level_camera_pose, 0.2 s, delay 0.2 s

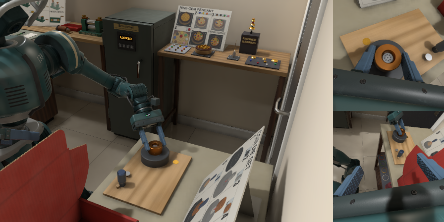R -353 436 602, 58 51 64, 81 -42 -40, 110. L -22 628 846, 34 66 -67, -89 -1 -46, 53. Camera 700, 1 50 87, 100 -3 0
R412609401558551564581458460110 L494657461534566433411499454053

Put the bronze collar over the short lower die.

L495657462534566433412499453064
